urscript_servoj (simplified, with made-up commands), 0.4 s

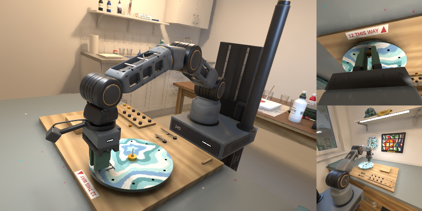R joints -11 57 51 0 72 12, 661 119 72, -1 0 -100, -1 -100 0, 14. Torso joints 486. Base. Camera 858 517 393, -64 -69 -33, -75 65 12
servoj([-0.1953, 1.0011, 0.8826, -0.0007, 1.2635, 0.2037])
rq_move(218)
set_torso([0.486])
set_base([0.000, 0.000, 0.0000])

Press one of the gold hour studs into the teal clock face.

servoj([-0.1928, 1.0006, 0.9216, -0.0007, 1.2239, 0.2012])
rq_move(255)
set_base([0.000, 0.000, -0.0001])
